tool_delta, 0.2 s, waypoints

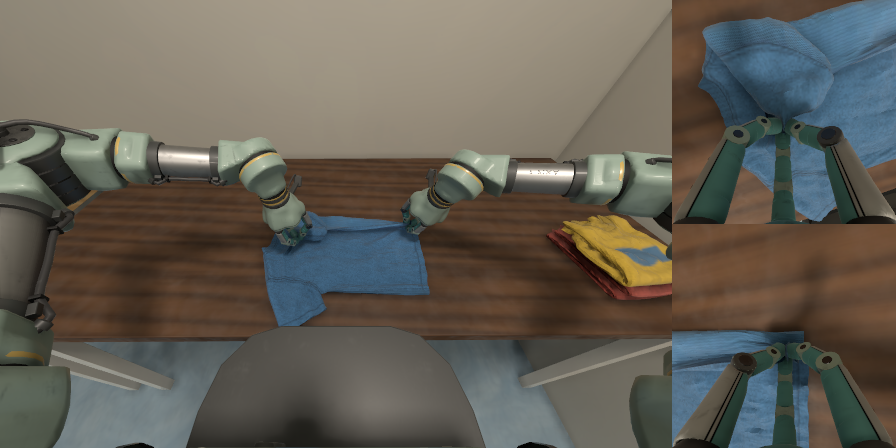R 208 450 450, -14 91 38, 76 35 -55, 1, tips 0 -6 148, 7 7 148, -8 7 149. L -102 438 388, 14 98 16, 97 -17 19, 1, tips 0 8 147, 9 -5 146, -5 -5 148. Base. Head 0 45. Camera 1285, 0 71 70, 100 0 0

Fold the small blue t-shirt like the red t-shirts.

R493507504499500500551t500536472i463476461m541475458 L481494511500498501545t500468476i465520465m537523460 B500500500
